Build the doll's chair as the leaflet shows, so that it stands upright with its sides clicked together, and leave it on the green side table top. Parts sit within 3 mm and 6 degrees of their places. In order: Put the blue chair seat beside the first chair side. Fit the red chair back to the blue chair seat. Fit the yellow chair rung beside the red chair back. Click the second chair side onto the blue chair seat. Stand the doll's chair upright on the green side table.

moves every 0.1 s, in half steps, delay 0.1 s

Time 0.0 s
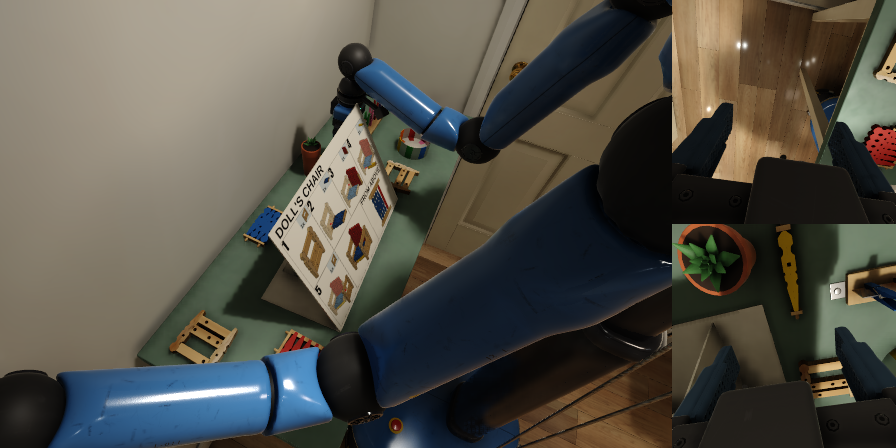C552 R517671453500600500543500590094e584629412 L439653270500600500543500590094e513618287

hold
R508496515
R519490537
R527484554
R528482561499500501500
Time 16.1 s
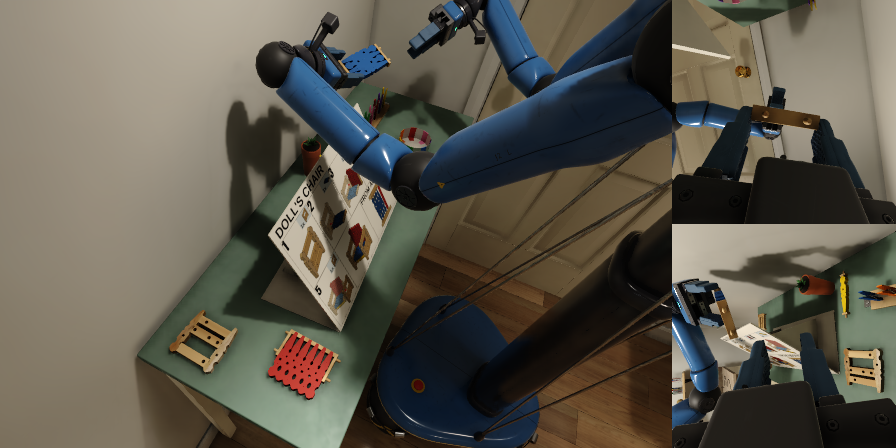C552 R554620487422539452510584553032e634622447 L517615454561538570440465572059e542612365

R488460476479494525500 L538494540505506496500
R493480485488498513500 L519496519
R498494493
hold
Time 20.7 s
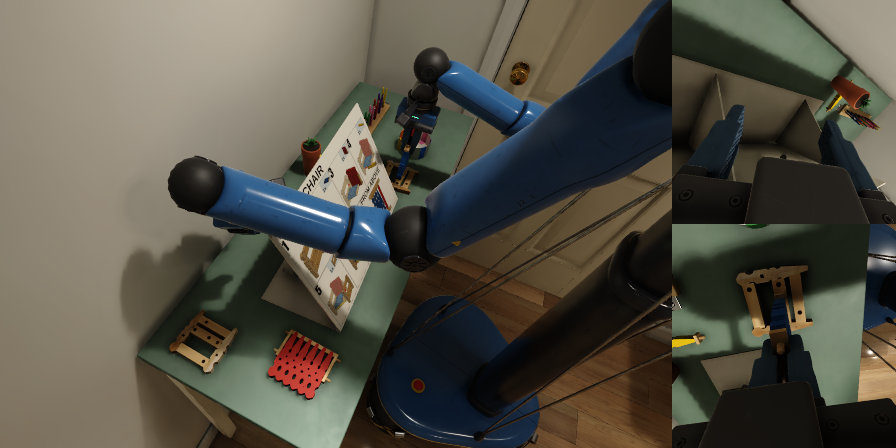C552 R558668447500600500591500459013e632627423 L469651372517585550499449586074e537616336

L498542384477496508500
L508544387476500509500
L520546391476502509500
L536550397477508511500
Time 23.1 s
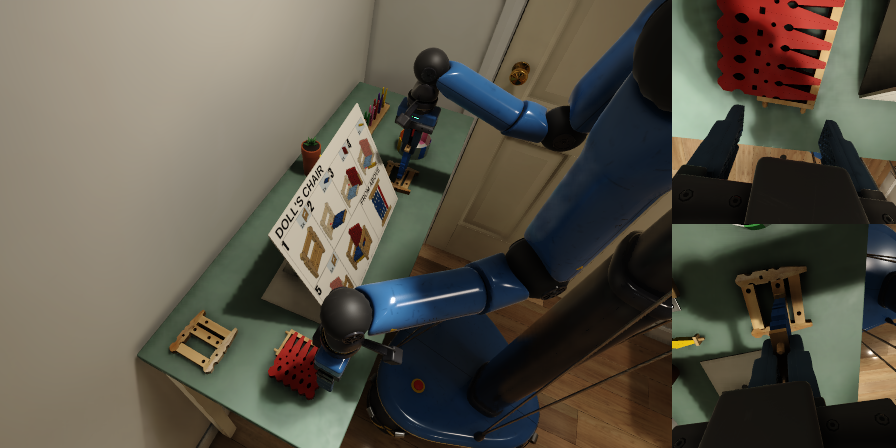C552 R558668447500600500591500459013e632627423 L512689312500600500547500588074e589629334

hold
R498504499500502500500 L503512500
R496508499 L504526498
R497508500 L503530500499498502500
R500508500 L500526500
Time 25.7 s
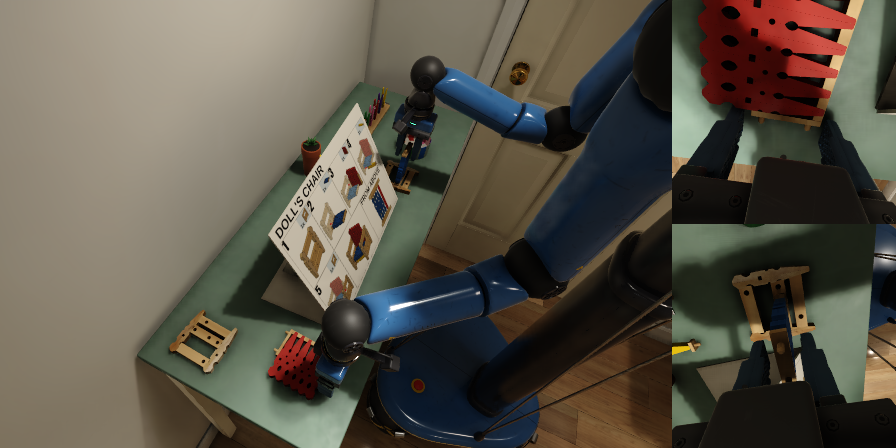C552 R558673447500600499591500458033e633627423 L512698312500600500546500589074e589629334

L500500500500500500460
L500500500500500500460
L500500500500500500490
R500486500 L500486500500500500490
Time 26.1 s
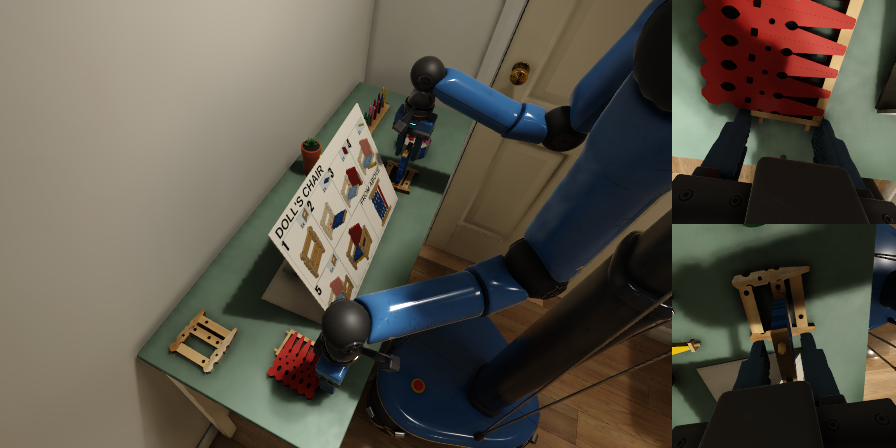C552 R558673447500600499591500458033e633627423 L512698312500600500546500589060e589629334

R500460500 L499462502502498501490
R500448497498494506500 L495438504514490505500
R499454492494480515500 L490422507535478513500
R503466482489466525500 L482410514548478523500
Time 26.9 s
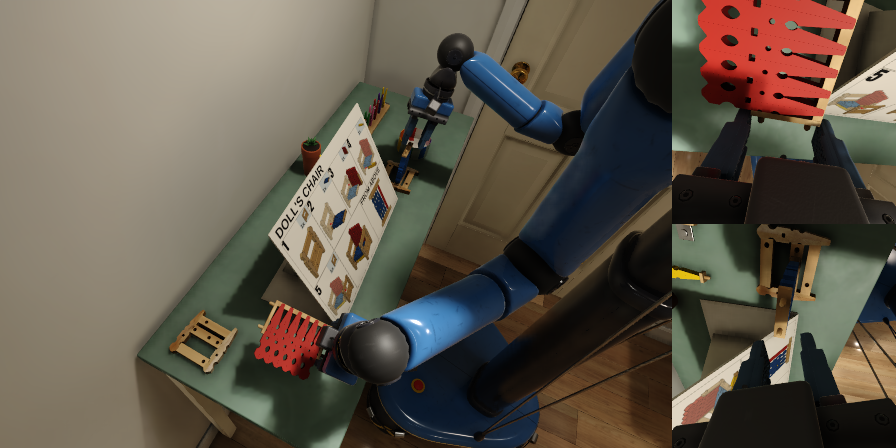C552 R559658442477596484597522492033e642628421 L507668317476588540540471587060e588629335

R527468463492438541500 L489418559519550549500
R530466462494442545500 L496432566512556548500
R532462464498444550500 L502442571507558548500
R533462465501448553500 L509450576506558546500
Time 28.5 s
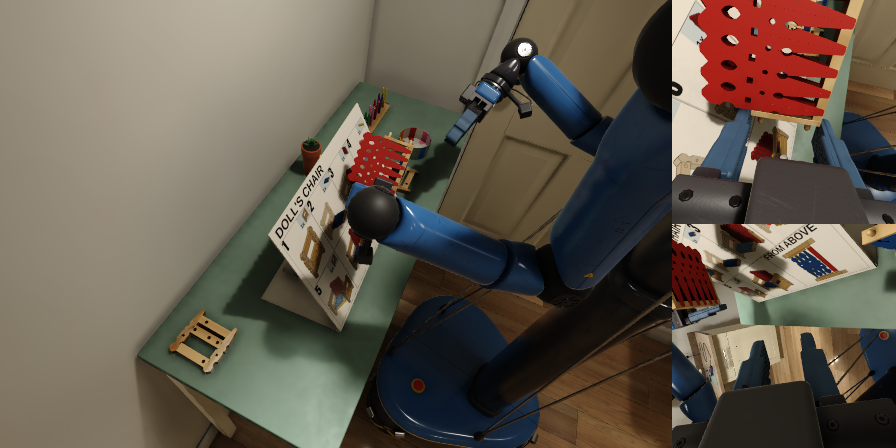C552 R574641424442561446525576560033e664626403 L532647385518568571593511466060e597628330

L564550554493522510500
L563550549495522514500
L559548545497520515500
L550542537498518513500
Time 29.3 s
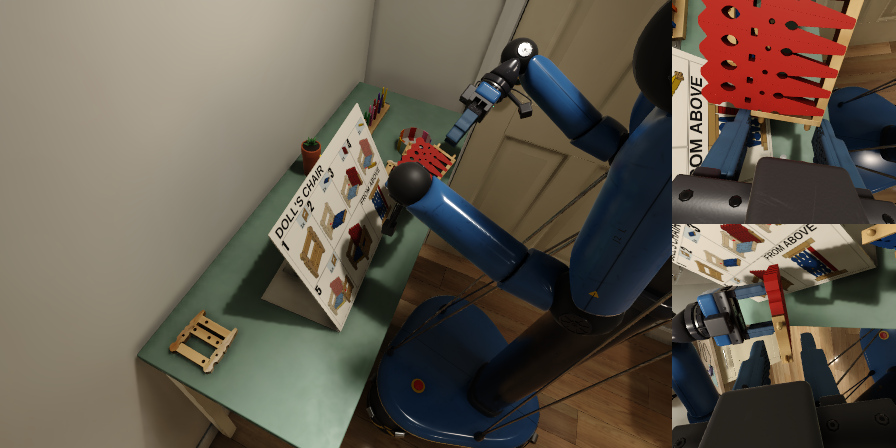C552 R574641424442561446525576560033e664626403 L554664404525576560578521440060e601626317

hold
hold
R493510490499500502500
R485522479
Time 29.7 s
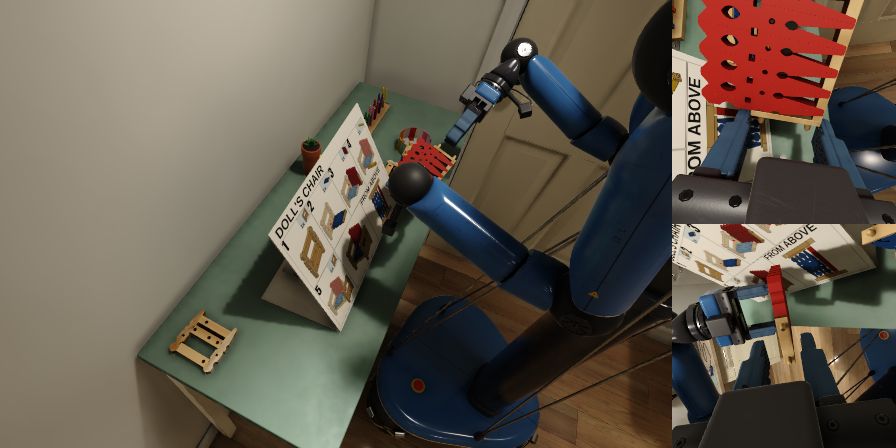C552 R574641424442561446525576560033e664626403 L554665404525576560578521441060e601626317

R483524480
R481520481
R481520481
R482518484499502502468
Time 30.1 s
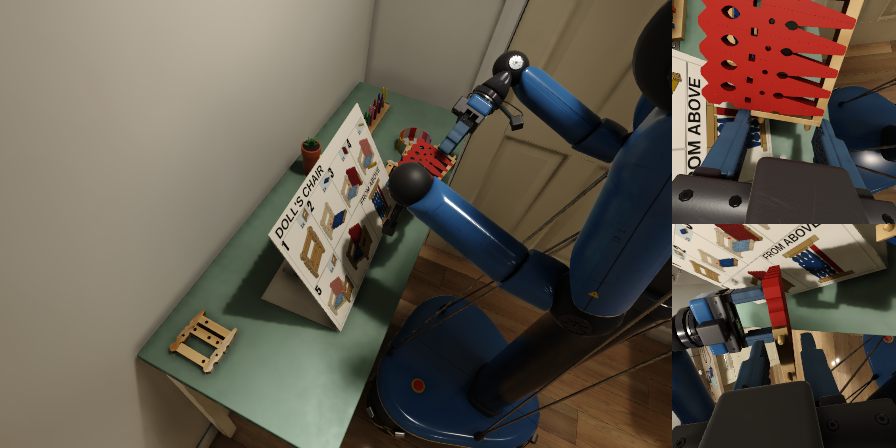C552 R569646419442561446524577559033e666626404 L554665404525576559578521441060e601626317

R490510490
R498502496500500500500
hold
hold
hold
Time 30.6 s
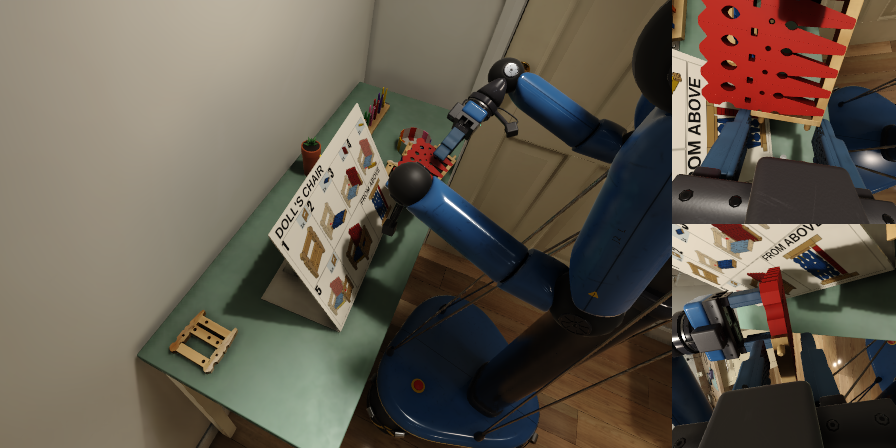C552 R568648417441560446525577559033e667626405 L554665404525576559578521441060e601626317

hold
hold
hold
hold
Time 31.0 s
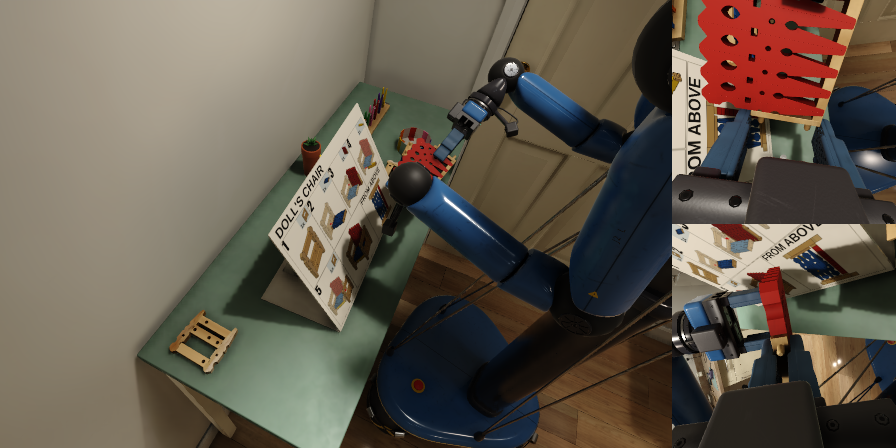C552 R568648417441560446525577559013e667626405 L554665404525576559578521441060e601626317

L500500500500500500514
hold
hold
hold
L501498498
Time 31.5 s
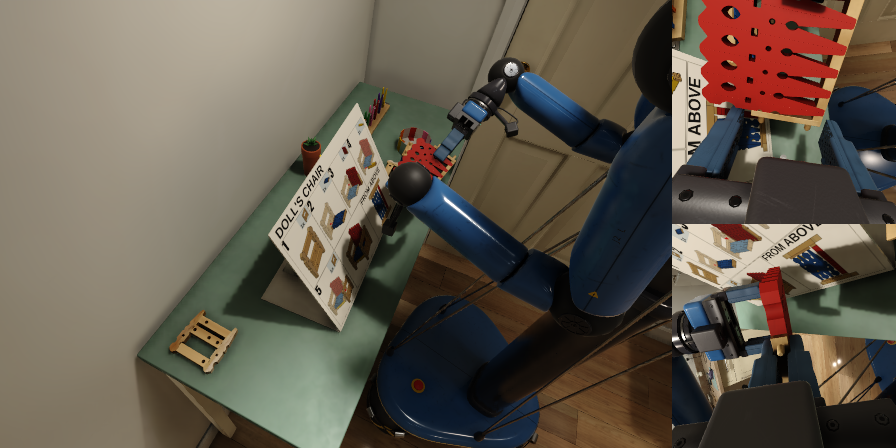C552 R568648417441560446525577559013e667626405 L554665404525576559578521441074e601626317

L497484488
L491472478
L491470476
R501496506500502500500 L493474480
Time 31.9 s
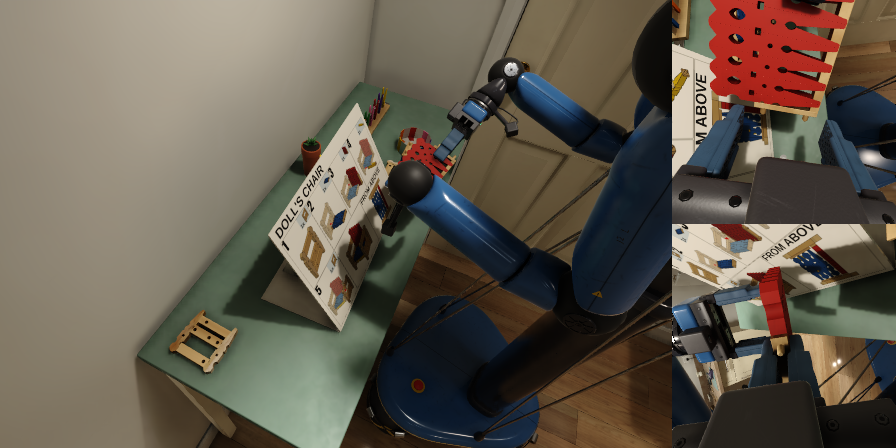C552 R568648417441560446525577559013e667626405 L553661400525576560578521441074e602626318

R500486527504516501500 L494484488
R498476553509530502500
R492466578513540502500
R485462598519542504500
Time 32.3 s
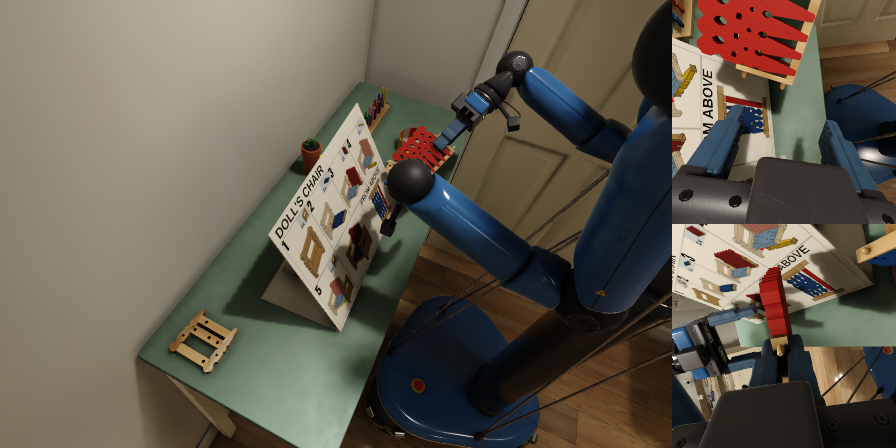C552 R567645426434562458534574558013e668625403 L552658398525576560578521441074e603626319

R475470608524534501500
R466484611526524495500
R459504604525508483500
R457522592523496472500
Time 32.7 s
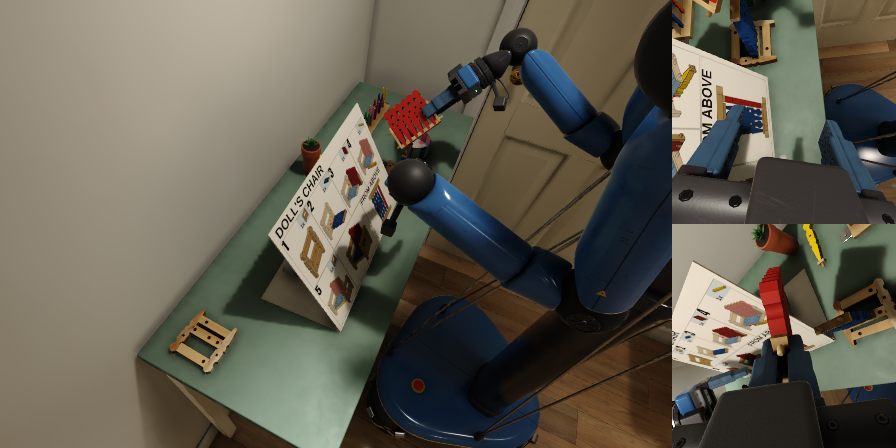C552 R561640449429569486548563561013e661627407 L552658398525576560578521441074e603626319

R464536580520488460500
R475546568515484452500
R488556551514482443500
R498564530515478439500
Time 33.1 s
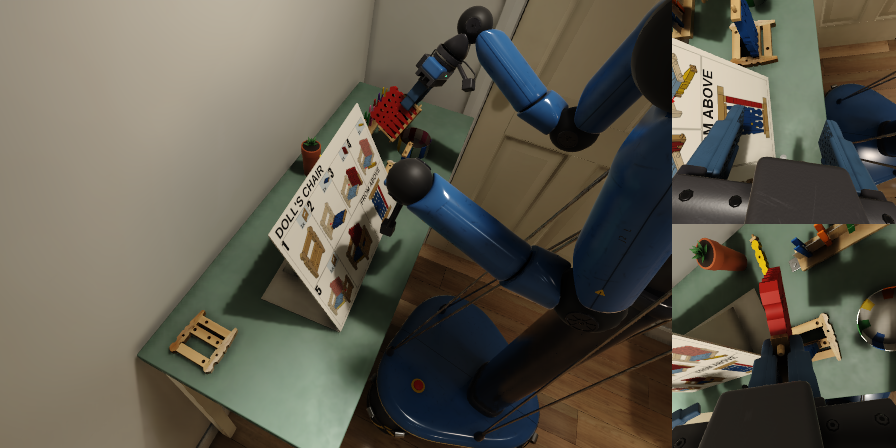C552 R554649466456589491557536574013e640628424 L552658398525577559578521441074e603626319

R505570496516474445500
R511570468518470456500
R511556458514472471500
R510534463506480485500
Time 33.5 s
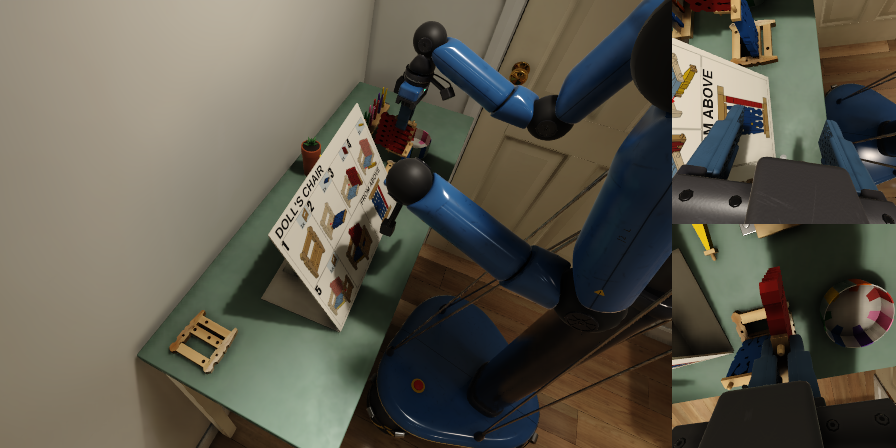C552 R555665464495600498548504587013e627625430 L552658398525577559578521441074e603626319

R507516478502490494500
hold
hold
hold
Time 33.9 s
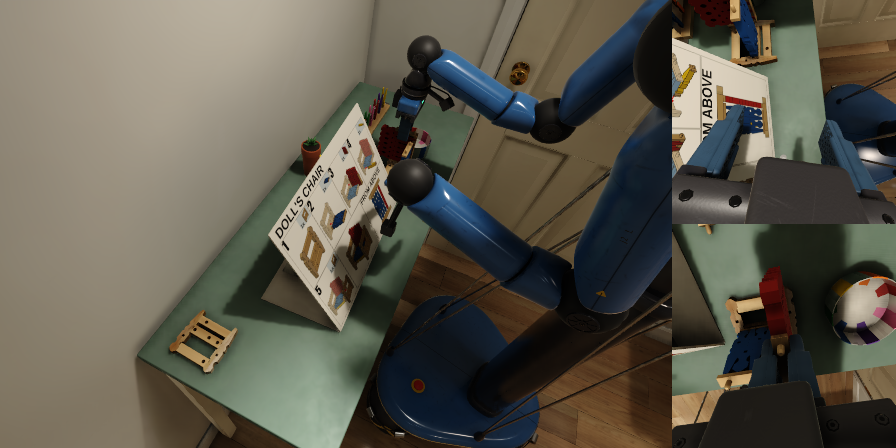C552 R557668460500600500542500591013e627626428 L552658398525576559578521441074e603626319

R498502496
R498504493
R498504493
R498504493500500503500
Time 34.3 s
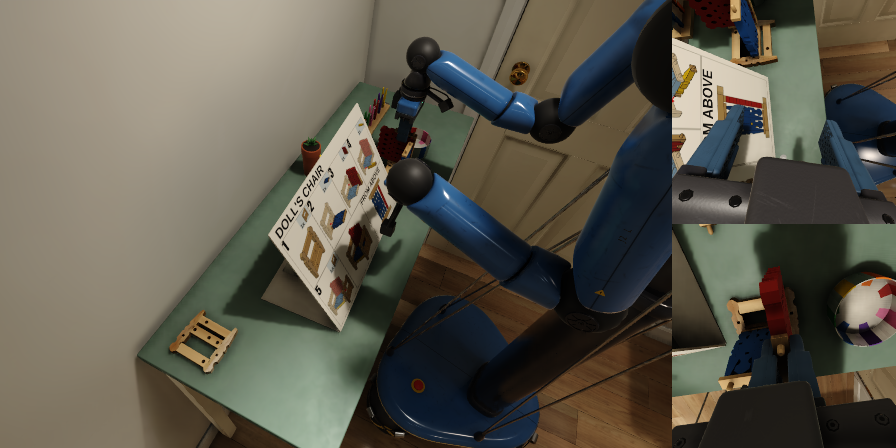C552 R556669460500600500542500591013e627626427 L552658398525576559578521441074e603626319

R498506496
R500506500500500500500
R500508500
R500510500
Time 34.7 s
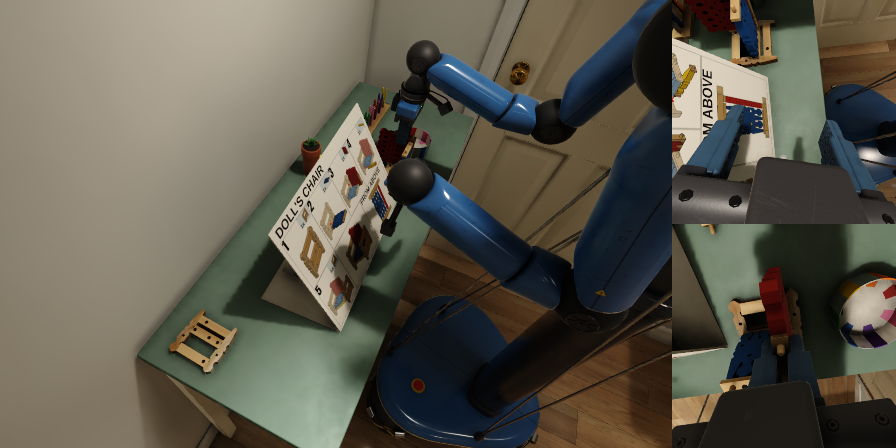C552 R556670459499600500542501591013e628626427 L552658398525576559578521441074e603626319

R500510500
R500510500
hold
hold
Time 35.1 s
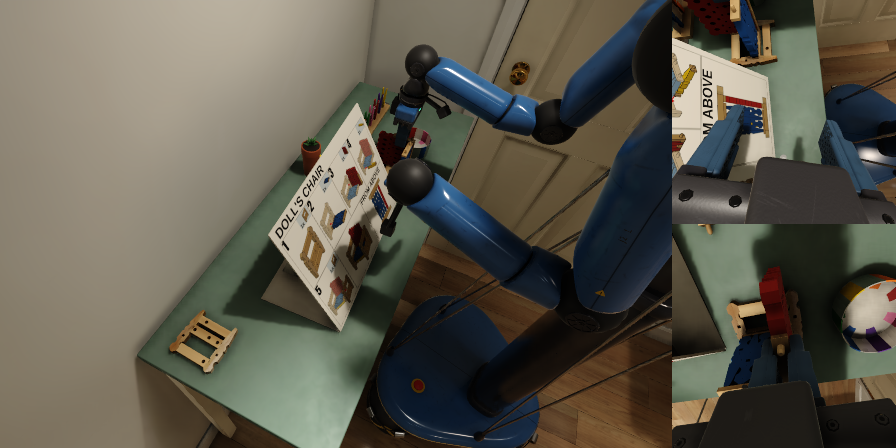C552 R556672459499600500542500591013e628626427 L552658398525576559578521441074e603626319

R500502500500500500519
hold
hold
hold
hold
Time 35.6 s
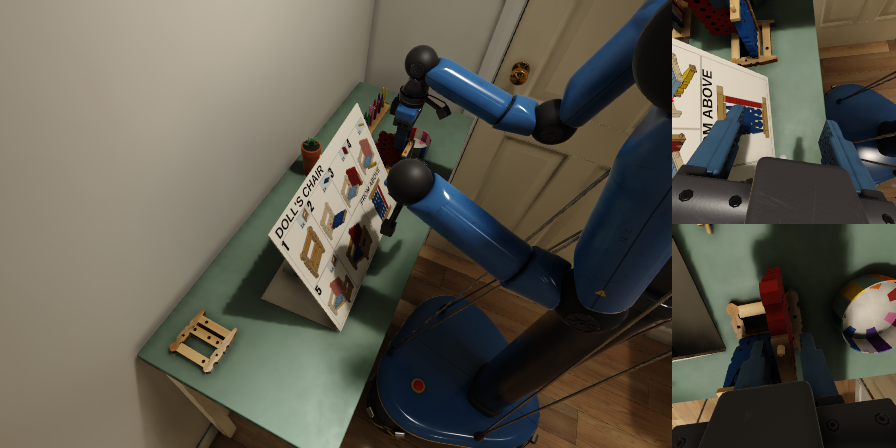C552 R556673459500600500542500591032e628626427 L552658398525576559578521441074e603626319

hold
R500494500
R500472500
R497450500
R482442507501500508500
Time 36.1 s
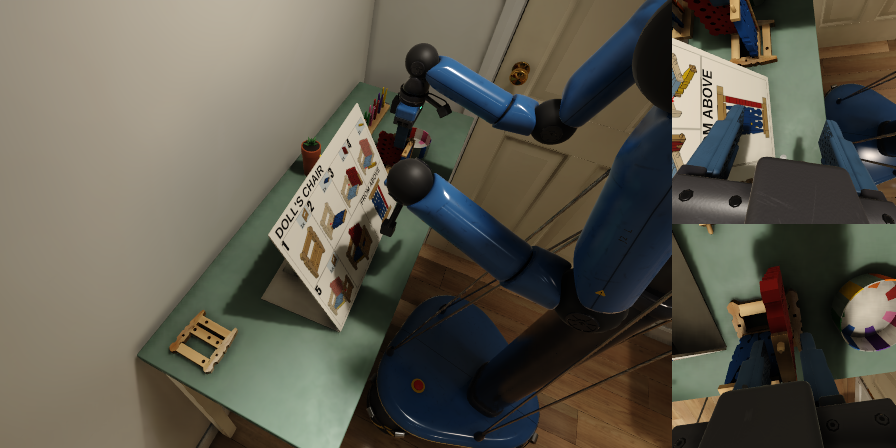C552 R556670459500600500542500591032e628626427 L552658398525576559578521441074e603626319

R461444519503502517500
R431458536505506524500
R407482549507508528500
R410516538
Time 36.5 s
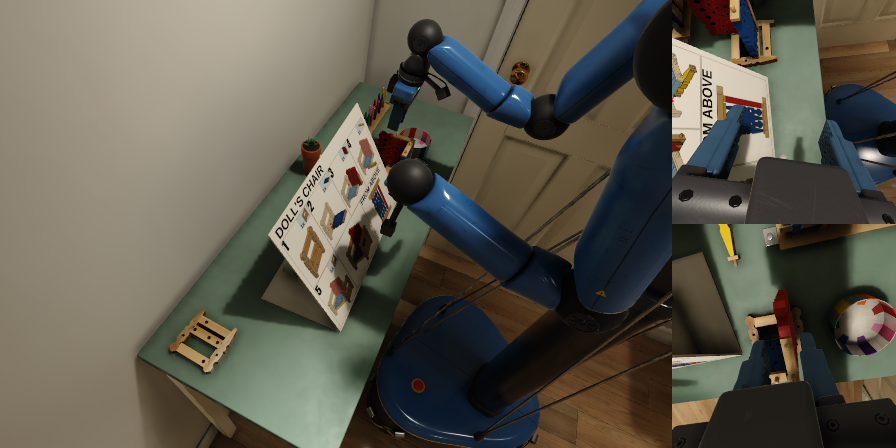C552 R547659463488599502544503590032e623624430 L552658398525576560578521441074e603626319

R421546519499502502496
R430562494496500495500
R437568474495496494500
R444566469494496495500
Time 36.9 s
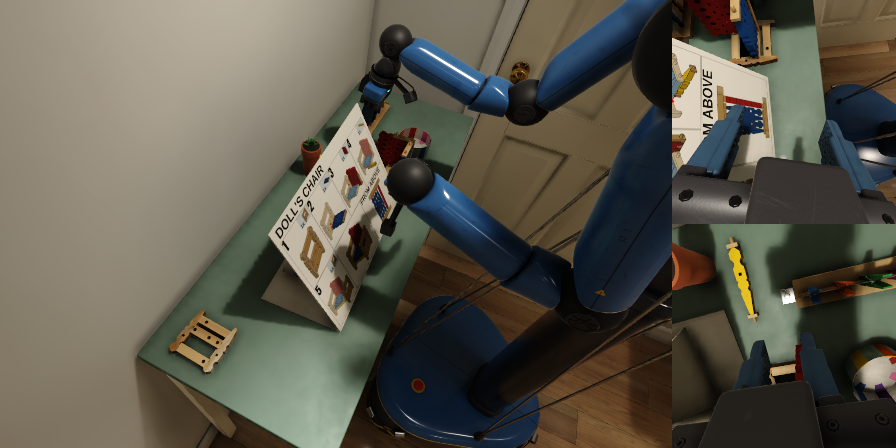C552 R529667468483599502546506589029e611619434 L552658398525577559578521441074e603626319

R444562471494496498500
R450558481496496502500
R458552486499498504500
R472540492500498503500
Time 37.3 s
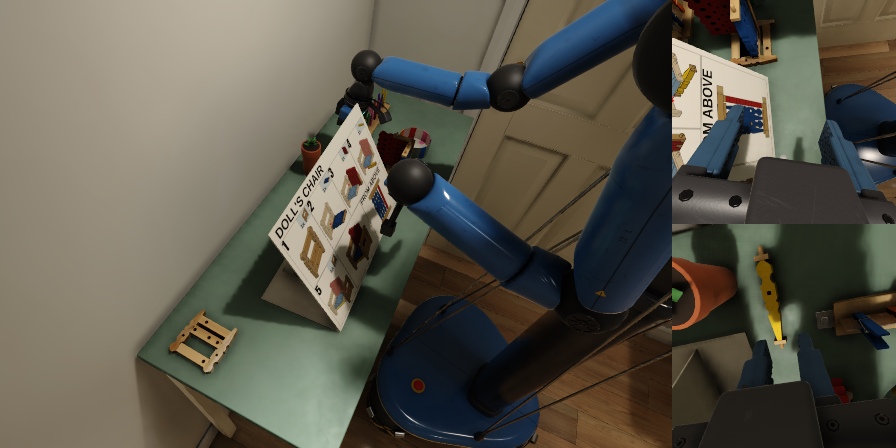C552 R516681463486599498543508590028e599612436 L552658398525576559578521441074e603626319

R483528493500498503500
R494516495
hold
hold
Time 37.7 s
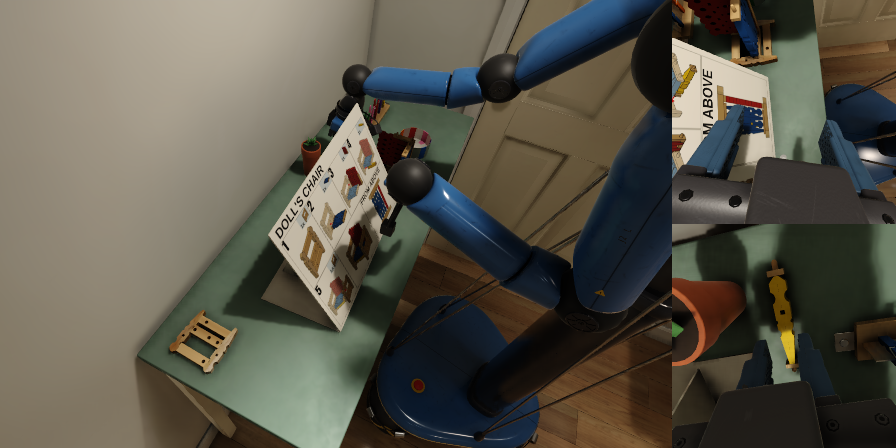C552 R512687461484599498542509590028e594608437 L552658398525576559578521441074e603626319

hold
R500514500
R500530500
R500532500
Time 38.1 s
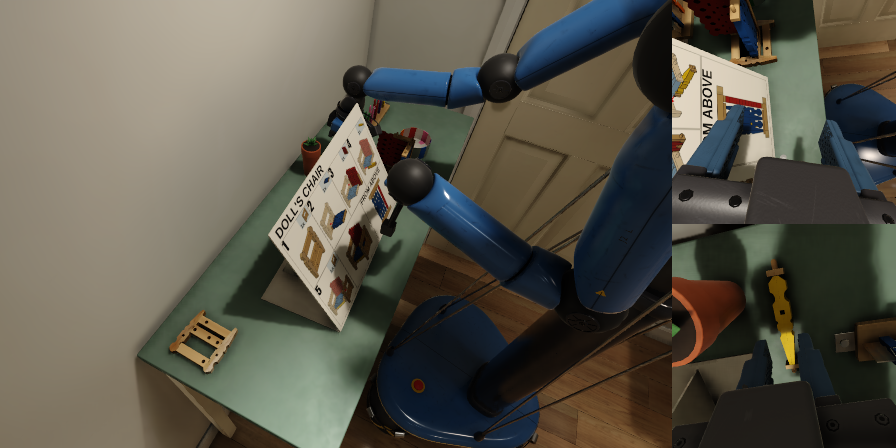C552 R512689461483599498542509590028e594607437 L552658398525576559578521441074e603626319

R500526500
R500524500
R501522498
R500512500
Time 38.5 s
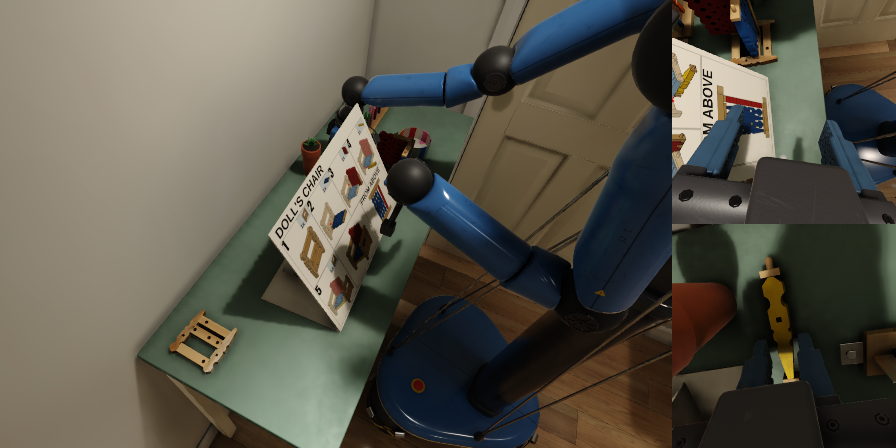C552 R512695461484599498542509590028e590604438 L552658398525576559578521441074e603626319

hold
hold
hold
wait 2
R500500500500500500472
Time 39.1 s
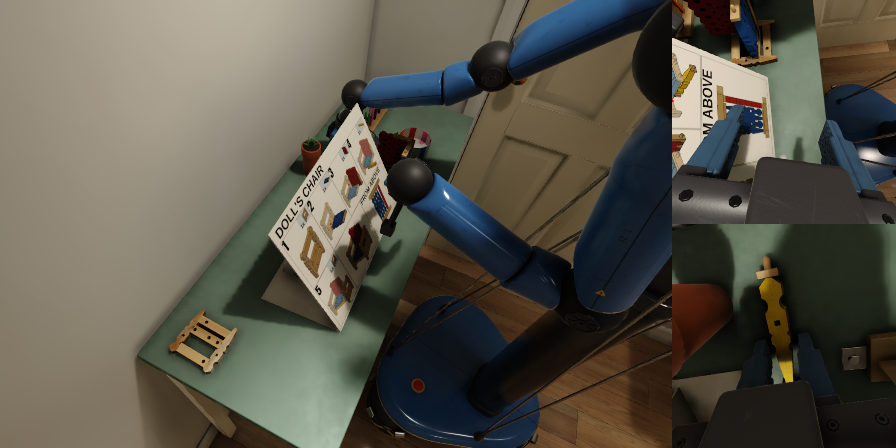C552 R512697461484599498542509590028e588602439 L552658398525576559578521441074e603626319

hold
hold
hold
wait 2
R500494500
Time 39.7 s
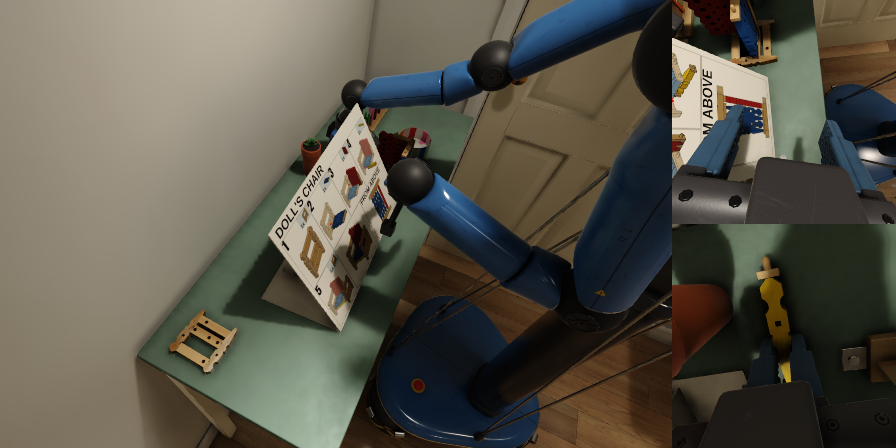C552 R512697461484599498542509590016e588602439 L552658398525576559578521441074e603626319

R500484500
R500474500 L496494512499498502500
R503468500 L491486533500496507500
R512460501489508502500 L483478557499492514462
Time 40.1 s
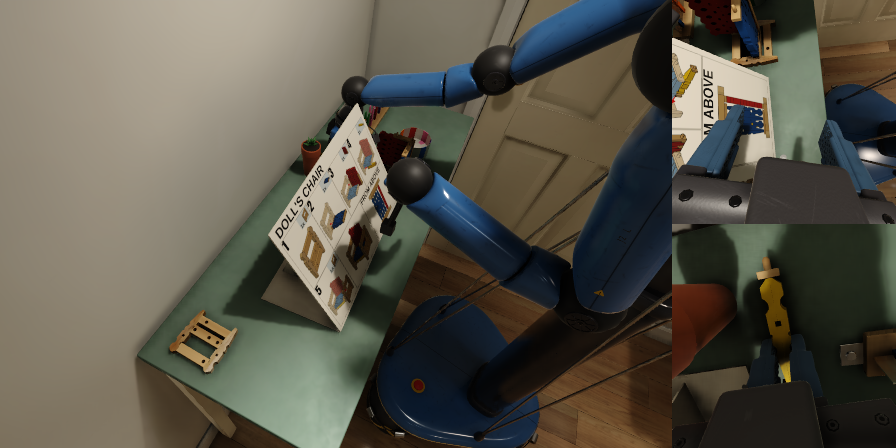C552 R512694461484599498542509590016e591605438 L552658399524577559578521441074e602626319

R525452506468522504500 L475468581499488519500
R528444508454534509500 L471458598502484521500
R525434511449544509500 L472452606507480525500
R520426510447550508500 L476448607512476528500
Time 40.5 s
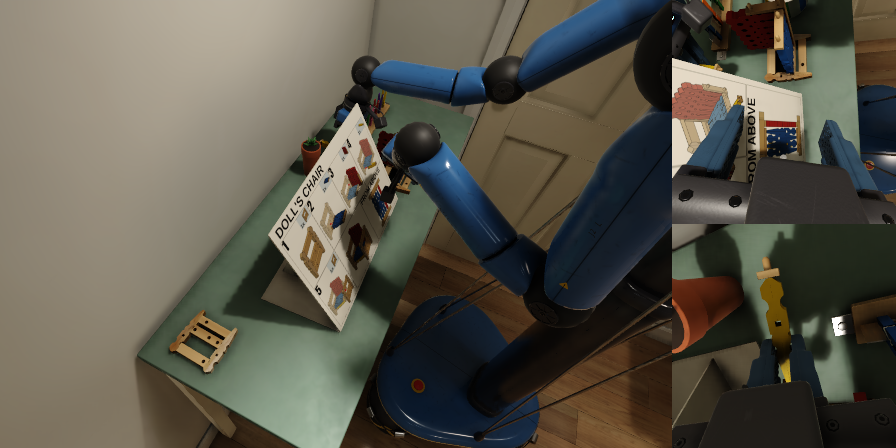C552 R516683462478596481555528579016e600611440 L546651416508579561579532448073e591628323

R518420509447552508500 L479444606515474531500
R526414509447550508500 L480442602518474530500
R535404510446546510500 L483440597519476529500
R541402512445540511500 L490446582518480526500
